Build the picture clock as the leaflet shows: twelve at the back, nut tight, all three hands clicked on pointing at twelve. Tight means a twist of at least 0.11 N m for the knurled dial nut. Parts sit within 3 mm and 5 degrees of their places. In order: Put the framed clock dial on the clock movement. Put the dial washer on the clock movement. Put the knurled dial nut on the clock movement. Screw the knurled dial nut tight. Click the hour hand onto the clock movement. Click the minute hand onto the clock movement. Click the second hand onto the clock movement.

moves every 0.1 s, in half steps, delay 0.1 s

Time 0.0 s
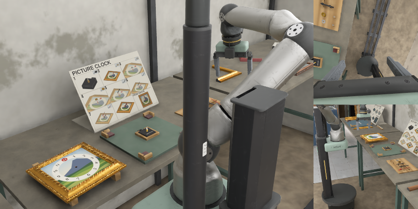C525 R570617553512599504589491456110e593562465

hold
B500495500
B500483500
B500468500
B499456500
B499448500
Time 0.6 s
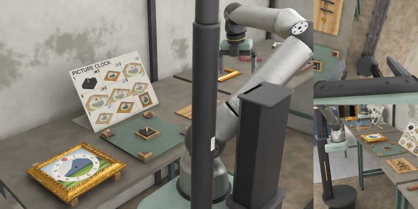C525 R579617561512599505589491456110e602562473

B500446500
B500451500
B499461500
B499475500
B500490500
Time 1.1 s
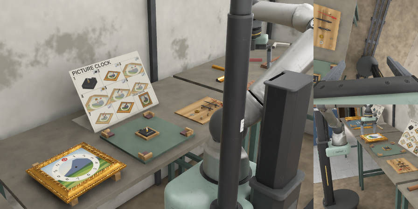C525 R597618578512599504589491456110e619562490

hold
hold
hold
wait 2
R500502500
R500510500e500510500
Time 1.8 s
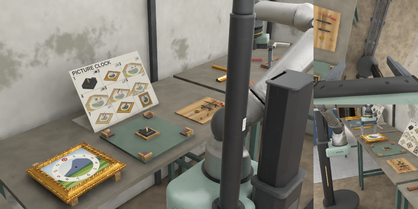C525 R596617578512599504589491456110e619562490

R500522500e500524500
R500534500e500536500
R500542500e500540500
R500550500e502542501
R500550500e502542501
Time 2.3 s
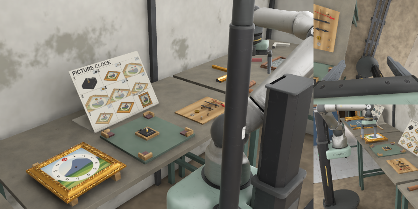C525 R596626578512599504589491456110e620571490

R500542500e500540500
R500538500e500540500
R500540500e500540500
R500538500e500540500
R500538500e500540500
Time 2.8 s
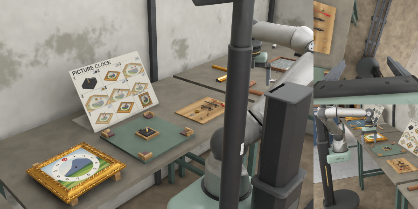C525 R596639578512599504589491456110e620583490

R500540500e500540500
R500540500e500540500
R500538500e500540500
R500538500e500538500
R500536500e500538500
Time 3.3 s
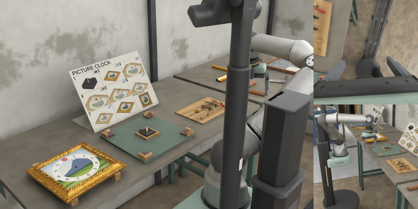C525 R596650578512599504589491456110e620594490

R500538500e500538500
R500538500e498538499
R500538500e498540499
R500532500e498540499
R500522500e497532501
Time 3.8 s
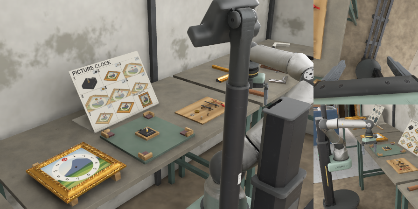C525 R596660578512599504589491456110e620605490

R500512500
hold
hold
hold
hold
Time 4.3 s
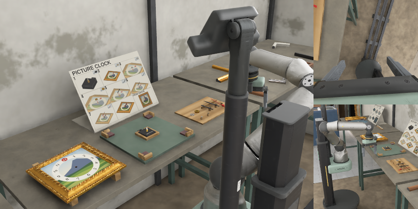C525 R596662578512599504589491456110e620607490

R486502498502508501500
R467502495503516504496
R437504492505530504500
R412506489507546508496
R390506485508556511500
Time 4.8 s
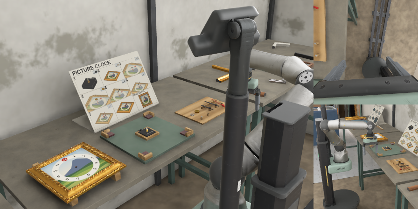C525 R583663576510599506577496436102e614601490

R379506485508564511495
R371506483507566512500
R371506478507566514496
R374506476507566514500
R372506475507566514496
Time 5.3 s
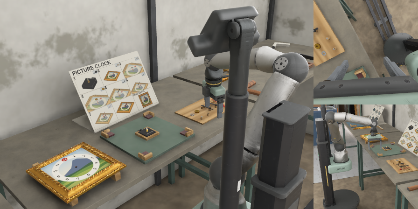C525 R548665571503600509524508403093e593587490

R374504471504566515500
R375504469503566517495
R376506463503566517500e407472476
R377506457501566516496e413478474
R380502450500568518500e435486478
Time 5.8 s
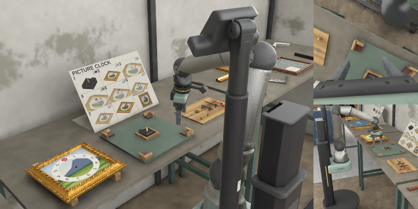C525 R513667561496599513460510409080e567578485

R386502441500568520496e456492481
R391502431498566519500
R396500424498566519495
R402498418497566521500e500500509
R407500412495566520496e503502517
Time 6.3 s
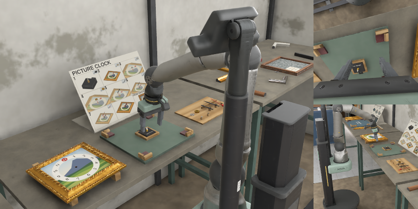C525 R484667541488598517412498452071e559577483

R412502405492564521500e493502514
R416504402492564521496e484500510
R422508399492566523500e477500507
R428512395492566523495e470498497
R433512393490564522500e463498489
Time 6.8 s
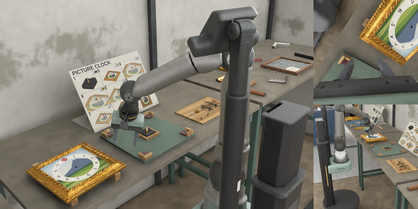C525 R461669513481596520403478514058e553577484

R438514393490562522497e457498475
R443512402490558522500e456498462
R452510415490550517500e462500455
R467508440491534514500
R480504464496520509500
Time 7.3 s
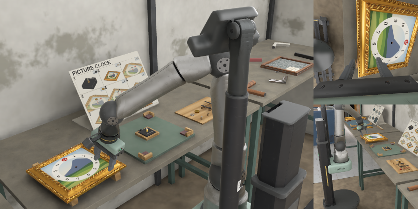C525 R447672489475594523427466559055e543577474

R492502485498510504500
hold
hold
hold
R495510496
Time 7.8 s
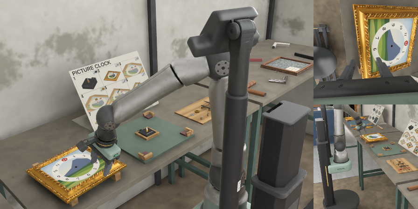C525 R446673487475594523430466563055e541577472

R489522490500500500497
R485534490
R484540497500502500500
R486540502
R490536506
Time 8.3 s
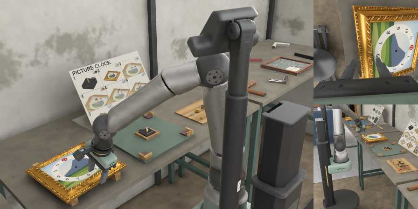C525 R442682485475594524430466563052e533579460

R495524506
R498510504
hold
hold
R498500499500500500460
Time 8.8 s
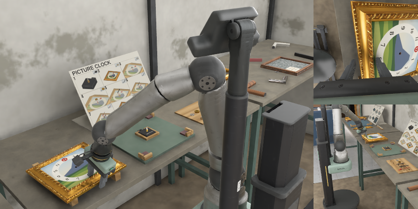C525 R441685486475594523430466563052e530580458

R498500499500500500460
R500500500500500500460
R500500500500500500490
R500500500500500500490
R500500500500500500490
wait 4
R500488500
R504474502
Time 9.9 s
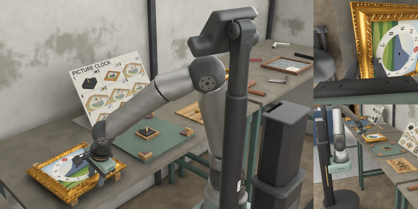C525 R441684486476594523430466563039e531580459

R511460514
R523454526
R541468548
R558490565500502500500e559490595
R565500573500504500500e565498595
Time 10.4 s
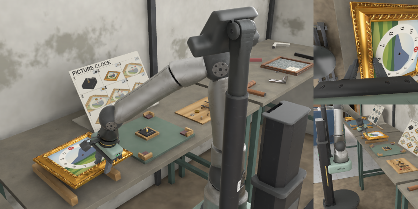C525 R451676496476594523430467564039e544577476

R566500576502504501500e571506589
R566500576e573512579
R567500574502502501500e575516566
R569498575502504501500e576518554
R568498576502504501500
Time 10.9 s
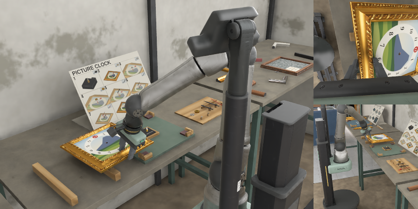C525 R469676517476594524432467566039e564580497

R568500576502504501500
R567500574
R562500569502504501500
R557498562
R540498546
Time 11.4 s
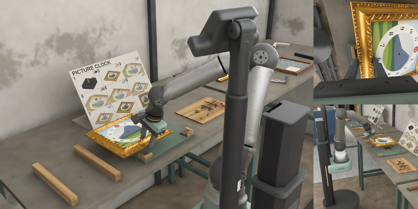C525 R487677537477594524434467568039e583587505

R524498529
R511498514
hold
hold
hold
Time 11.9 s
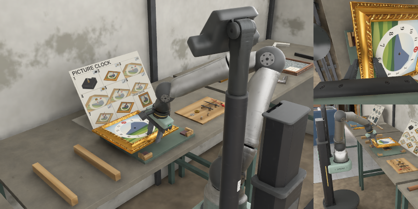C525 R491677541477594524434467568039e586589506

hold
R498498499503502504500
R503500504
R512502512
R523504522
R534508532
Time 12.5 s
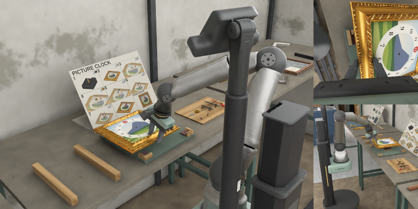C525 R493677544477594525435466568039e588590506

R539510539
R540510541
R531510532
R522512519
R511512510
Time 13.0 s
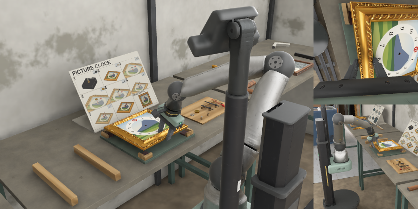C525 R503681552477594525435466568039e595594507

R503512504
R498510499
R500504500
hold
hold
hold
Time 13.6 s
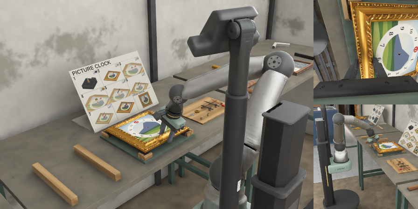C525 R503683553477594525435466568039e594593507

hold
hold
R498498499
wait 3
R497502501
R498508499e497502505
R498512499e497502505
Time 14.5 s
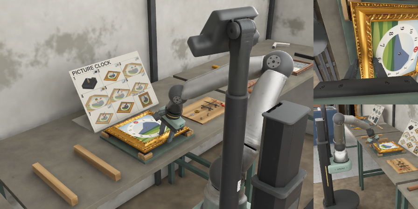C525 R503684553477594525435466568039e594593508

R500512500
R500510500
R500508500
R499504502
hold
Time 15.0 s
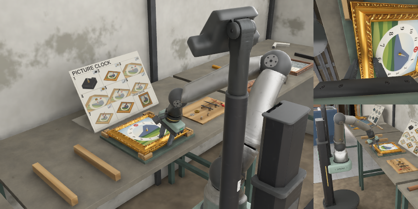C525 R503687553477594525435466568039e592593508

hold
hold
R500500500500500500510
R500500500500500500505
hold
hold
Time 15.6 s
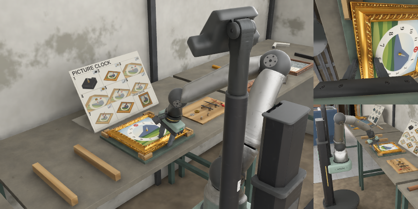C525 R503687553477594525435466568044e592593508

R500498500500500500504
hold
hold
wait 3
R504488497
R507474494
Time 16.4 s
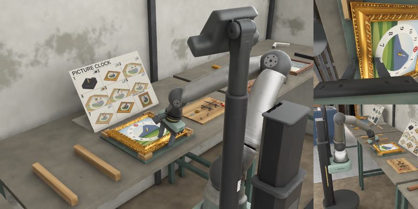C525 R503687553477594525435466568048e593593508

R513456495
R519448502498502499497
R529456536495504497500
R539472576489508495500e513522528
R547488597486510491500e501522545
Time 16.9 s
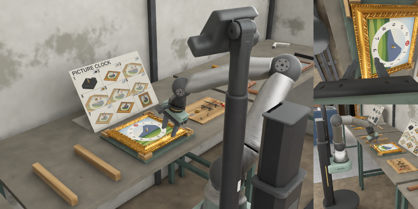C525 R508675558479595523436469570045e600597508

R549496603486510491496e491520551
R549500607488510492500e488522554
R551502608489512490497e483526558
R551502608489512490500e480530561
R551506608489512490500e476534564
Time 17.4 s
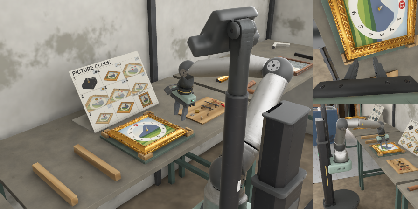C525 R522674587488599512442483580038e597605524

R550514605490512489500e472540569
R547524602490510489496e469544570
R543530591492510489500e470544563
R535532576494508490500e472542553
R522524551496506494500
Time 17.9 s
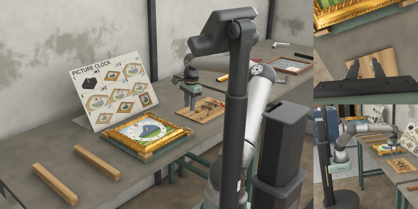C525 R535680614498600502450497586034e589617542

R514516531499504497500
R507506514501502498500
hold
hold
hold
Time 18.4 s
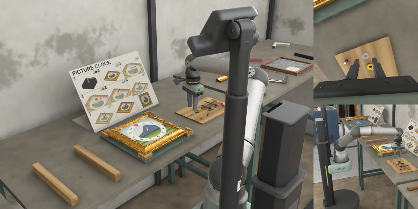C525 R538683620500600500452500588034e588619544

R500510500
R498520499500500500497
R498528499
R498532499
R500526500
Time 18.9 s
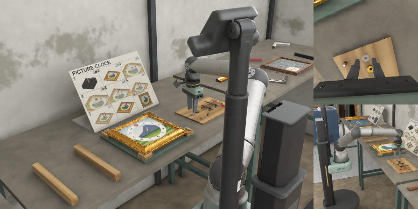C525 R537688620500600500452500588031e588621545

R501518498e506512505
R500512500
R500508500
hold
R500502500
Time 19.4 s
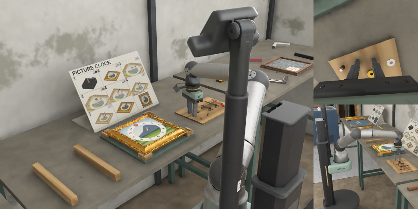C525 R538692620500600500452500588030e589623546

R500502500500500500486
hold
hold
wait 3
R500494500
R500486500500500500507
